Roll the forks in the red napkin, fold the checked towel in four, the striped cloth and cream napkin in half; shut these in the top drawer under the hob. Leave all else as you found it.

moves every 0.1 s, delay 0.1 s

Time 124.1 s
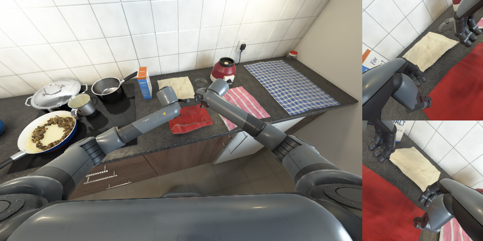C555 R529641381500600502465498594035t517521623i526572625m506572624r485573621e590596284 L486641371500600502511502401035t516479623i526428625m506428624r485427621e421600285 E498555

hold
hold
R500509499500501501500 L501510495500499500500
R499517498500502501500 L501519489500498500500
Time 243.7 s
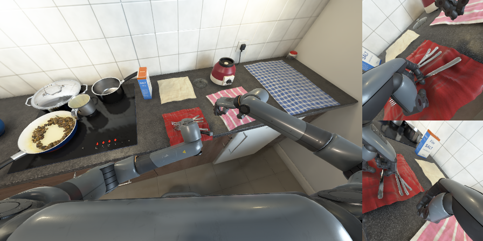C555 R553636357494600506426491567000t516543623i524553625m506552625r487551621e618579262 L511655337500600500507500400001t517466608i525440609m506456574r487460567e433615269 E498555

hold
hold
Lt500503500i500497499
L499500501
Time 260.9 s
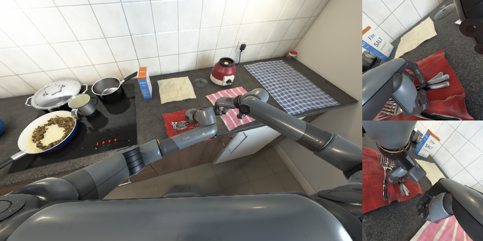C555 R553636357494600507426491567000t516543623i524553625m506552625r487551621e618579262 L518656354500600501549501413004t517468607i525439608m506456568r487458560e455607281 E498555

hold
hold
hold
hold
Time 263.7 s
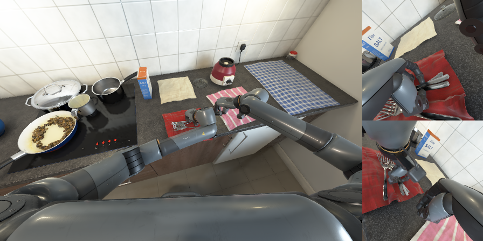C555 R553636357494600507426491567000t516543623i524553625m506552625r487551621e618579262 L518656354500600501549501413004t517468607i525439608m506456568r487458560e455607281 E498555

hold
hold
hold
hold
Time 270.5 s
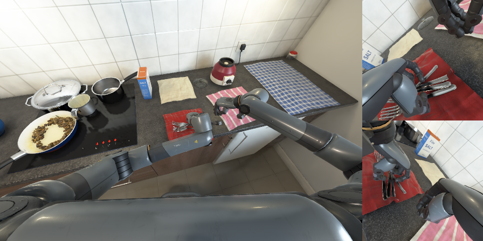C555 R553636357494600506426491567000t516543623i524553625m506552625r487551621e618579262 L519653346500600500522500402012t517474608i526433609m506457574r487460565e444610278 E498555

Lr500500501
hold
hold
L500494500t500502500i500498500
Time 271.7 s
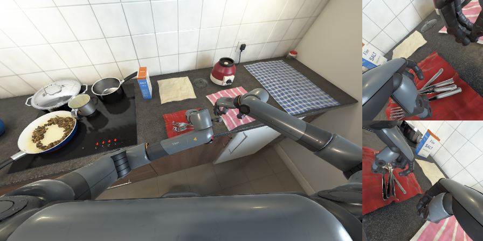C555 R553636357494600506426491567000t516543623i524553625m506552625r487551621e618579262 L517647345500600500523500403023t517481608i526426609m506457574r487460567e443610279 E498555

L484496499500499500500t500502500i500498500
L482497499500499500500t500506504i500494504
L479498499500498500500t500502500i500498500
L477498498t500507507i500494507
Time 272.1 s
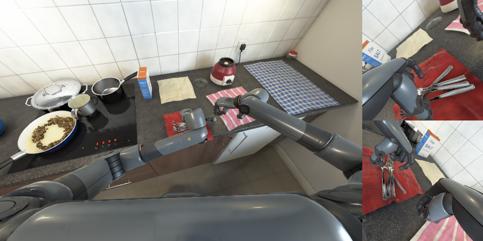C555 R553636357494600506426491567000t516543623i524553625m506552625r487551621e618579262 L510645345500600500524500403030t517486610i527421612m506457574r487460567e438611277 E498555

L475498498500499501500t500504504i500497504e480500495
L473499498500499501500t500506509i500497508e478499494
L474500498i500496505e479500492
L483500498500499500500
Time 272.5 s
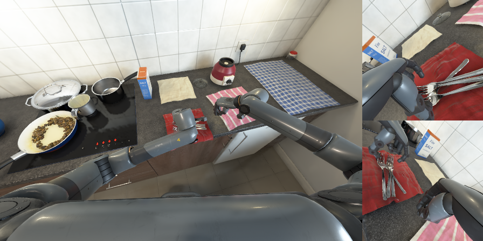C555 R553636357494600506426491567000t516543623i524553625m506552625r487551621e618579262 L499645344500600500526500403039t517492617i527416618m506457574r487460567e429611274 E498555

Lt500502501
hold
Lt500501500
hold
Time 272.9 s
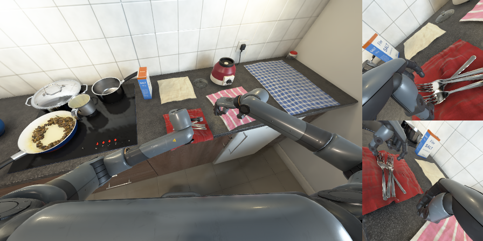C555 R553636357494600506426491567000t516543623i524553625m506552625r487551621e618579262 L496645344500600500527500404043t517494620i527413621m506457574r487460567e426611272 E498555

hold
L498505501500501500500t500501501i500499501
L498510501500502500500t500502502i500499502
L498512501500502500500i500499502
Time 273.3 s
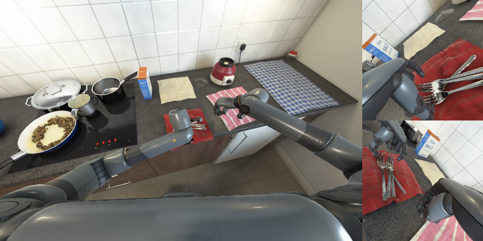C555 R553636357494600507426491567000t516543623i524553625m506552625r487551621e618579262 L495646344500600500526500403044t517495620i527412621m506457574r487460567e426611272 E498555

L498511501500502500500
L499509500
L500507499500501500500
L500506500
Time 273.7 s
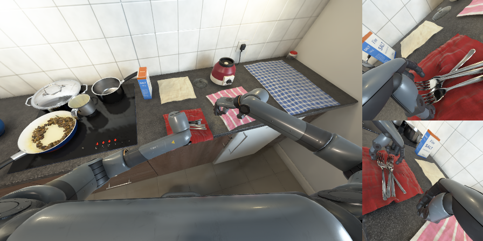C555 R553636357494600506426491567000t516543623i524553625m506552625r487551621e618579262 L495651344500600500523500403045t517496622i527412623m506457574r487460567e425611271 E498555

L500505500
hold
hold
hold
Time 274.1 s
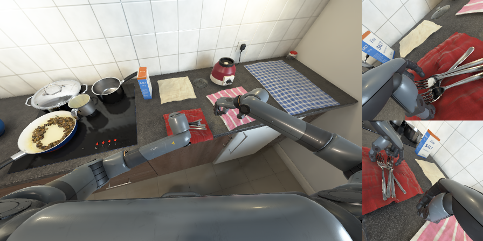C555 R553636357494600506426491567000t516543623i524553625m506552625r487551621e618579262 L495652344500600500523500403045t517496622i527412623m506457574r487460567e425612271 E498555

L500501499t500497499i500501500
L500502498t501494500i500505500m500500499r500500499
L500502498t500499498i500502497m500500501r500500501
L500503498t500496493i500504493
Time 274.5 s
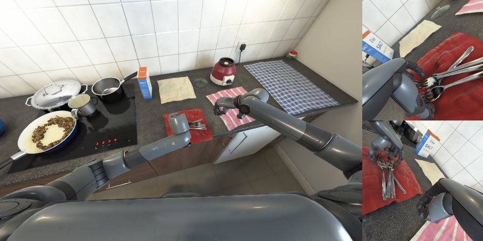C555 R553636357494600507426491567000t516543623i524553625m506552625r487551621e618579262 L495653344500600500523500403041t517493621i527415622m506457574r487460566e425612270 E498555

L500504498i500502493r500500501
L500503499t500496493i500503493
L501502498t500497497i500501499
L501502498t501496500i500504500m500500498r500500498
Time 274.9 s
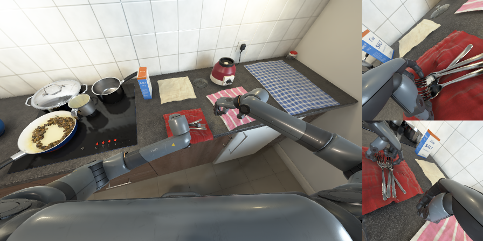C555 R553636357494600506426491567000t516543623i524553625m506552625r487551621e618579262 L495654343500600500523500403035t517489613i527418614m506457575r487460567e425612270 E498555

L501502498t500494500i499507499m500500497r500500497
L500503498m500500497r500500497
L500503498t500494499i499506498m500500497r500500497
L500502498t500498499i500502499m500500497r500500497
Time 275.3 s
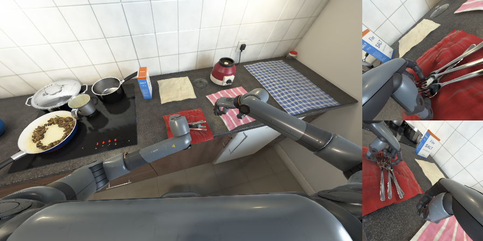C555 R553636357494600507426491567000t516543623i524553625m506552625r487551621e618579262 L495654342500600501523501403028t517484613i527423613m506456572r487460564e425612269 E498555

L501502497t501496499i500504499m500500497r500500497
L501502497t501499500i500502500m500500497r500500497
L501502497t501497500i500504500m500500497r500500497
L500502497t500499500i500503500m500500497
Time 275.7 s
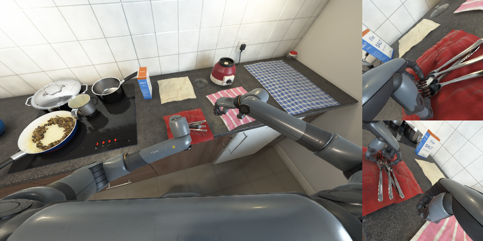C555 R553636357494600507426491567000t516543623i524553625m506552625r487551621e618579262 L496655342500600501523501403027t517484612i527423613m506456568r487460560e425613269 E498555

L500502497t500497499i500505499m500500497r500499498
L500503497t500499500i500503500m500500497r500499498
L501503497t500497500i500504500m500499498
L501503497t500496500i500505500m500499498r500499499
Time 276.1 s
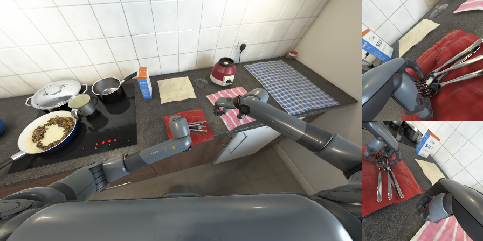C555 R553636357494600506426491567000t516543623i524553625m506552625r487551621e618579262 L496655341500600501523501403027t517484612i527423613m506456565r487459558e425613268 E498555

Lt500495498i499506498m500499499r500499499
Lr500499499
L500503498r500499499
hold
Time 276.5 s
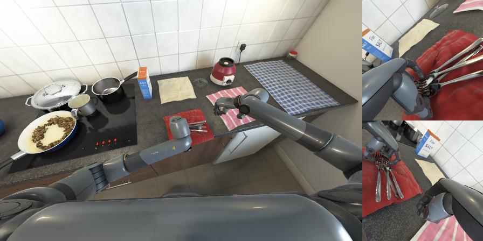C555 R553636357494600507426491567000t516543623i524553625m506552625r487551621e618579262 L496655341500600501523501403027t517483611i527424612m506455563r486458557e425613268 E498555

hold
hold
hold
Lt501495499
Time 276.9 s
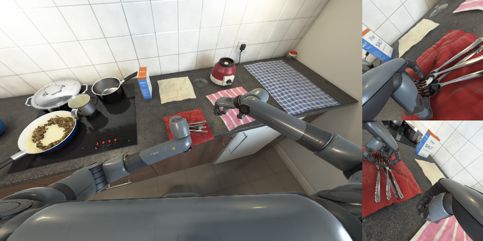C555 R553636357494600507426491567000t516543623i524553625m506552625r487551621e618579262 L496655340500600501523501403027t517483611i527424612m506455563r486457556e425613268 E498555

hold
hold
R500500499r500501500 L500501499t501489498i499511497m500500501r500500501
R499500499500502501500t500501500i500498500m500499499 Lt502484496i499516494
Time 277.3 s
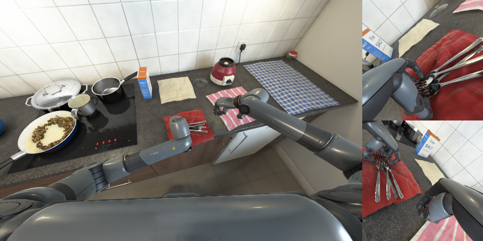C555 R553636357494600506426491567000t516543623i524553625m506552625r487552621e618579262 L496655340500600501523501403027t517483611i527424612m506455564r486457556e425613268 E498555

R498500497500504501500t500494501i500504501m500505500r499506500 L500500500t501492499i499508498
R497499496500504500500t500495501i500503500m500504500r500504500 L500498500t501501500i500499500m500500499r500500499
R497499495500504500500t500494500i500505500m500505500r499506500 L500496500t501502502i500498502m500500499r500500499
R496500493500504500500t500497500i500502500m500502500r500502500 L500495500i500499502
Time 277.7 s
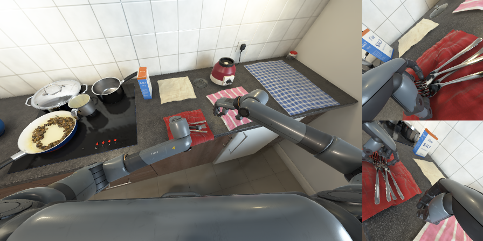C555 R552636356494600507431491571002t516538624i524557625m506556625r487557621e618580260 L496654340500600500523500403028t516484611i527423612m506455564r486457556e425613268 E498555

R495500490500505500500t500496500i500503500m500504500r500504500 L500492500
R494500486500507500500i500502500 L500488500t500503503i500498503m500501503r500501503e498497504
R494500482500508499500t501495500i500504500m500505500r500504500 L500485500t500508507i501492508m500501507r500501505e498496505
R493500480500508500500i500504500 L499483500t500508508i500491509m500502507r500501505e499497505
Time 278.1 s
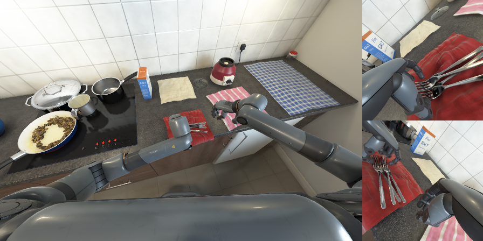C555 R549636350495600507438491578010t516534624i525560625m506560625r486561621e618582255 L496650340500600500523500403033t516488616i527419617m506456566r487458559e424612269 E498555

R492499480500507500500t501496500i500504500m500504500r500504500 L499483498500501500500t500506504i500493505m500500506r500501505
R493499482500507500500t501496500i500504500 L498484495500504500500t500506504i500495503m500500505r500501505
R493499485500507500500t500496500i500504500m500504500r500504500 L496486490500505500500t500505503i500495503r500501505
R492499486500507500500t500496500i500504500r500504500 L493488485500505500500t500506502i500496502
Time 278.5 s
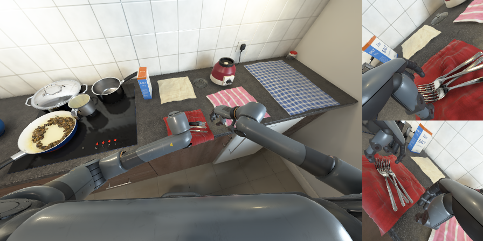C555 R546636343495600508446491584018t517529624i525564625m506564625r486564621e618585249 L495643339500600500519500402045t516495622i527411623m506457573r487459564e423611270 E498555

R492498486500507500500t500496500i500504500m500504500r500504500 L491489480500506500500i500497501
R493498486500507500500t500496500i500503500m500504500r500504500 L489489475500506500500t500504500
R493499487500507500500t500496500i500504500m500504500r500504500 L488490471500506500500t500505500i500496500
R493499488500506500500t500493500i501507500m500507500r499507500 L487491468499506500500t501507500i501494500e477496482
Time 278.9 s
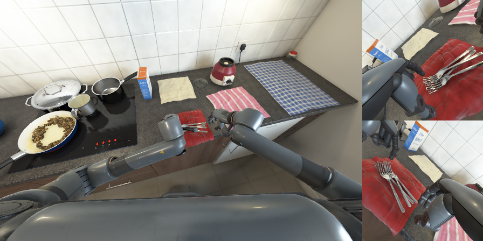C555 R543635337496600508455491589028t517525624i525569625m506569625r485569621e616589244 L491638329500600501511501401052t516501623i528406625m506457574r487460567e416611265 E498555

R494498492500504500500 L489493475499504501500
hold
hold
hold
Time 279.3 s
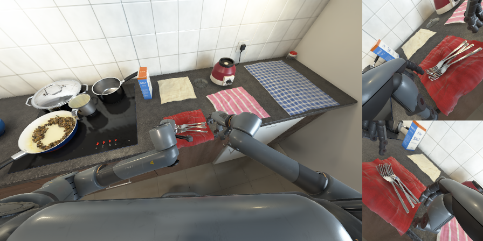C555 R542635334496600509460490591040t517519624i526575625m506575625r485575621e615593241 L488636321500600500506500400061t517507623i528401625m506457574r487460567e410610260 E498555

hold
L500500499
hold
R500499499
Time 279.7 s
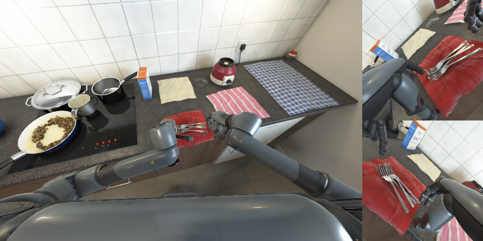C555 R541635334496600509460491591040t517519624i526575625m506575625r485575621e614593241 L488636321500600500506500400062t517507623i528401625m506457574r487460567e410610260 E498555

hold
R500500500
hold
hold
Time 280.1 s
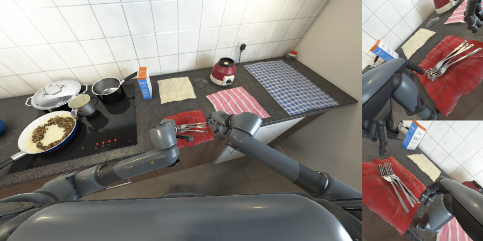C555 R541635334496600509459491591040t517519624i526575625m506575625r485575621e614592241 L488636321500600500506500400062t517507623i528401625m506457574r487460567e409610260 E498555

Lt500500501
Li500499500m500499506r500501501
Lt500502500i500497500m500495523r500502515
Lt500504499i501495499m500472543r500489540
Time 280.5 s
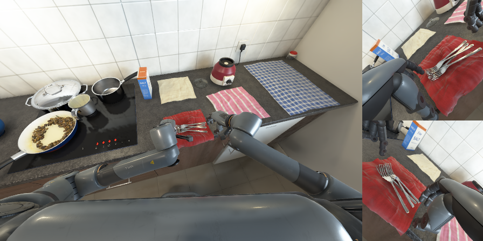C555 R541635334496600509459491591040t517519624i526575625m506575625r485575621e614592241 L488636321500600500506500400062t517507624i528400625m506457578r487460568e410610260 E498555

Lt500505499i501495499m500448543r497450552
Lt500504499m500443525r495434537
Lm500467506r495447513
Lm500483499
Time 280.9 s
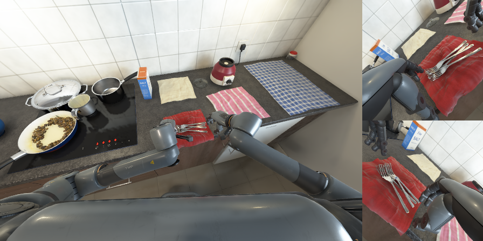C555 R541635334496600509459491591040t517519624i526575625m506575625r485575621e614592241 L488636321500600500506500400096t517512622i529395624m506403626r483408623e410610260 E498555

Lr499491498
R500501498t500498500i500502500m500502500r500502500 L500501498501500500500t500498501i500502501m500498500r500499499
R498506491503501501500 L503506492506500500500
R497511483507501503500t500498500 L506511485510500500500t500497501i500504501m500503500r500503500
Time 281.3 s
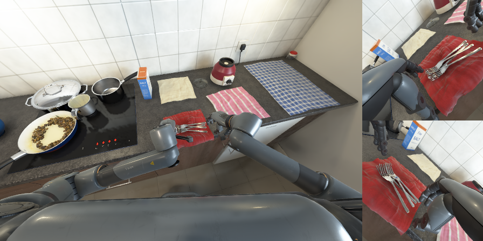C555 R541635333496599509460490591042t517518624i526576625m506576625r485576621e614592241 L488637321500600502506502400096t517512622i529395624m506394625r482395621e409610259 E498555

R497512480508500504500t500497500i500502500m500502500r500502500 L507513481511500501500t500495502r500502500
R497511481508500503500r500502500 L507513482511500501500t500487503i500506501m500505500r500504500
R497512484508500503500t500496500i500503500m500504500r500504500 L506514486511500501500t500498500i500500499m500501500
R498513488508500504500t500498500m500502500r500502500 L505513489511500500500t500491502i500502500m500504500r500505500
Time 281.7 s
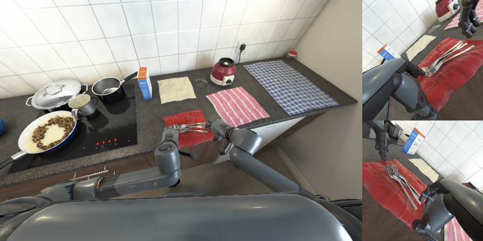C555 R540641326491597521461477589047t516515624i526578625m506579625r485579621e611596227 L491642314498598519506519402085t517503625i528405627m506399624r483399621e408612254 E498555

R498512492508500504500t500496500i500504500m500504500r500504500 L503513492511500500500t500502499i501495498r500503500
R498512493509500504500 L502513494512500501500t500499499i500496498m500505500r500504500e497500497
R499512495511500505500 L502513496514500501500i501495498
R500513498513500506500 L502512499515500501500t500499499i500496498m500504500r500503500
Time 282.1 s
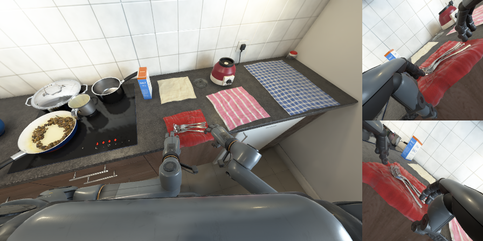C555 R539646322485593534463463585055t516511624i527582625m506583625r484583621e604599213 L492647311497593536506536407081t517502624i528406627m506403624r483403621e407612250 E498555

R500513499514500506500 L501513500515500501500i500496498
R499514499515500506500 L500514500515501501500t500497500i500499498m500504500r500503500
R499514499515500506500 L500514501516501501500t500495501i501495499m500501500
R499513500515500506500 L500513502516500501500t500485501i500501500m500504500r500502500
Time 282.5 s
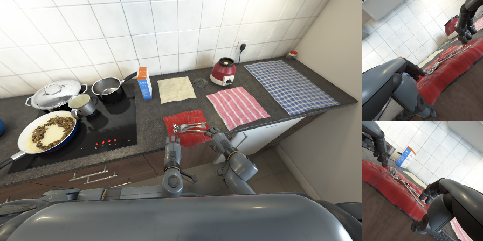C555 R538651322477582553467443575056t516511624i527583625m506583625r484583621e587605200 L493653312496582557504557418077t517500623i528406627m506407624r483406621e408613249 E498555

R499511501515500507500 L500512502515500501500t500498500i500498499m500502500r500503500
R499510501514500507500 L501510503515500501500t500500499i499506498m500504500r500504500
R499508501514500507500 L501508503516500501500i500506498e511503508
R499505501513500506500t500503500i500498500m500497500r500497500 L500505502514500501500t500498500i499508499m500505500r500505500
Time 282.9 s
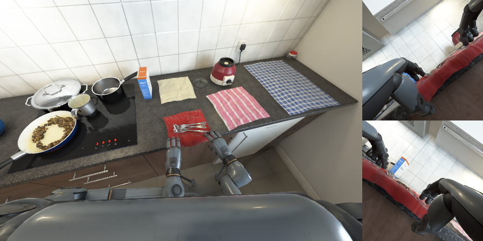C555 R538655323470566569473425560056t516511624i527583625m506583625r484583621e570609196 L493657313495566575504575435069t517495624i528408625m506410624r484410621e412614250 E498555

R499502503508500504500t501505500m500498500 L499503503508500500500t500491500i500500501
R498500504t501513499i500494499m500496499r501494500 L499501503t501481499i500505501m500506500r500504500
R498499505500500500500t500504500i500496500m500496500 L500500504t500497500i500504500m500504500r500504500
R498498506t500505499i500496499m500496499r501494500 L500500504t499500500i500505499m500505500r500505500
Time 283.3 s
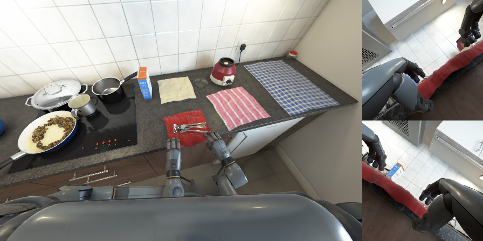C555 R538656324467557575477418552044t517519623i526579625m506580625r485579621e565612198 L493658315495557582503582443052t518483623i527413626m506416625r484415621e415615252 E498555

R498498507t501515497i499490499m500493499 L500500504t499502500i500497499m500501500
R498498507t500501500i500496500m500496500 L499499503t500491499i500501500m500502500
R499498504t500507499i500495500m500497500r500496500 Lt500501500i500503500m500502500r500502500
Rt499492502i500502501m500500501r500499500 L500500500i500505500r500501500
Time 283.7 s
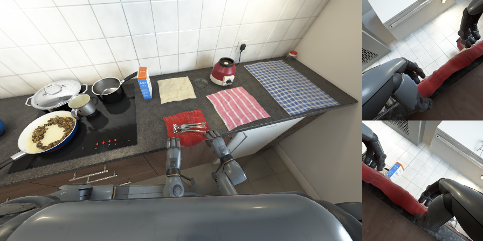C555 R537655327467557575477418552030t517526622i526572624m506574624r485574621e565613200 L493657316495557582503582443048t517481623i527415625m506418625r484419621e415615253 E498555

Rr500501500 Lt500502500i500501500m500501500r500501500
Rt500494501i500502500 L500500500t500502500i500503500
Rr500501500
Lt500502500
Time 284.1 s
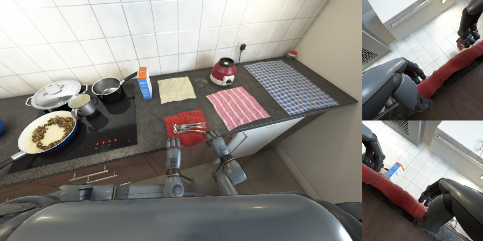C555 R537655327467557575477418552037t517520624i526573625m506574625r485574621e565613200 L493658316495557582503582443049t517485623i527419625m506420625r484420621e415615253 E498555

R500501501
hold
hold
Rt500501500m500499500 Lt500499500
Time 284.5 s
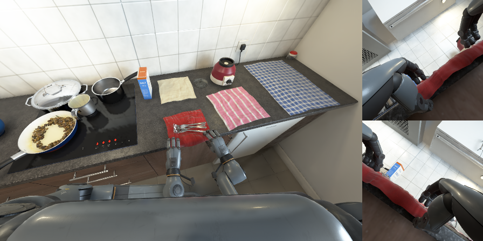C555 R537655328467557575477418552037t517520624i526573624m506574625r485574621e565613200 L493658316495557582503582443049t517486623i527420625m506420625r484420621e415615253 E498555

Rt500503500i500499500r500498500 L500499499t500498500i500501500m500501500r500503500
R501499499t500507499i500497500m500498499r500497500 L501497497t500493500i500504500m500502500r500505500
Rt500501500i500500501m500499500r500496500 L501496496t500496500i500505500m500505500
R501499499t500504499i500498499m500497499r501494500 L500497497t500496500i500505500m500505500r500505500
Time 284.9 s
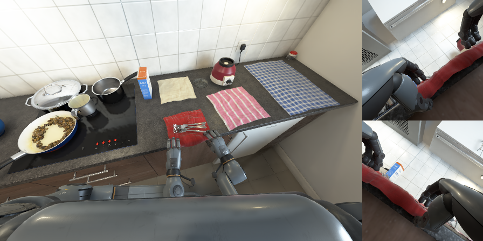C555 R537655327467557575477418552031t517524623i526571625m506572624r485572621e565613200 L493657315495558582503582443044t517482623i526422625m506421625r485423621e414615253 E498555

R500498499t500500501i500498500m500498500r500498500 L500497497t500497500i500505500m500505500r500504500
Rt500501500m500499500r500496500 L500497497t500499500i500501500m500501500r500505500
R500499499t500506499i500496500m500499500 L500497497t500494499i500504499m500502499r500505500
R501498499t500503500i500497500m500496500r500498500 L500497498t500497500i500505500m500505500
